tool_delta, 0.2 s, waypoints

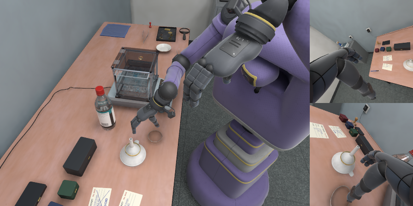R -37 707 532, 1 100 -1, -97 1 -23, 83, tips 17 -11 104, 26 92 107, 7 92 107. L 113 281 312, 0 100 0, 82 0 57, 83, tips 17 11 104, 26 -92 107, 7 -92 107. Camera 820, 0 72 69, 100 0 0

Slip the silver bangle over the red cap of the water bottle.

R492467517499500500500t500500500i500499500m500499500 L500500500
